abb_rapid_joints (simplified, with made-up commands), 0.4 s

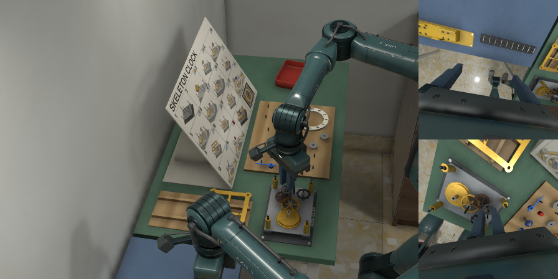R joints 91 28 -96 104 -91 84 -149, 422 -71 74, -1 -1 -100, 71 -70 0, 15. L joints 97 51 -88 85 94 -98 34, 515 307 173, 0 0 -100, 0 -100 0, 110. Torso joints 338. Base. Camera 323 913 1139, 21 -70 -68, -97 -22 -7
T_ROB_R: MoveAbsJ [90.7,27.7,-96.3,104.1,-90.7,84.4,-149.2], v10, fine, tool0;
T_ROB_R: g_MoveTo 15.1;
T_ROB_L: MoveAbsJ [96.8,51.1,-87.7,85.1,93.6,-97.8,34.4], v10, fine, tool0;
T_ROB_L: g_MoveTo 110.0;
Set_torso [337.6];
Set_base [0.0,0.0,0.0];

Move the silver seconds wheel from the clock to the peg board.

T_ROB_R: MoveAbsJ [89.6,27.8,-97.0,103.9,-91.9,83.5,-149.4], v30, fine, tool0;
Set_base [-0.2,0.0,0.0];
